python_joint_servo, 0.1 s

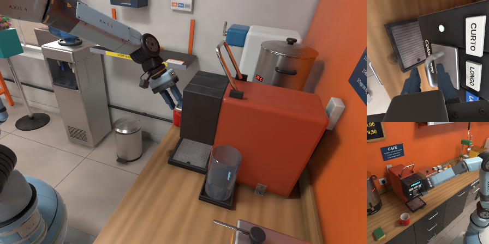R joints -32 11 22 108 -44 48 -10, 624 421 1128, 57 0 -82, 82 0 57, 30. Camera 846 -251 1542, -22 79 -57, 95 32 7
arm.servo_j([-0.565, 0.186, 0.379, 1.887, -0.769, 0.842, -0.181])
arm.gripper.move(0.030)

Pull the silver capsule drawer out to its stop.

arm.servo_j([-0.564, 0.194, 0.376, 1.887, -0.777, 0.833, -0.177])
